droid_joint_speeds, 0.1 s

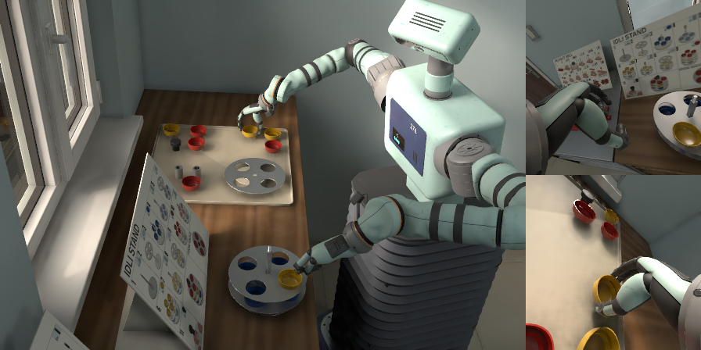R joints -24 77 10 112 55 -66 88, 359 -554 33, 0 0 -100, 75 -66 0, 49, tips 13 9 105, 18 70 105, 3 71 105. L joints 81 107 -76 130 81 -47 92, 469 312 233, 12 -35 -93, -97 -24 -4, 26, tips 14 -13 91, 13 -66 91, 5 -36 62. Torso joints 221. Base. Camera 842 1094 1070, -25 -77 -58, -96 28 5

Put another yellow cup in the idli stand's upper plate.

[-0.01, 0.03, 0.03, 0.04, 0.03, -0.04, 0.03, 0.58, 0.000, 0.000, 0.000, 0.000, 0.000, 0.000, 0.000, 0.000, 0.000, 0.00, 0.00, 0.00, 0.00, 0.00, 0.00, 0.00, 0.67, 0.000, 0.000, 0.000, 0.000, 0.000, 0.000, 0.000, 0.000, 0.000, 0.000, 0.000, 0.000, 0.00]
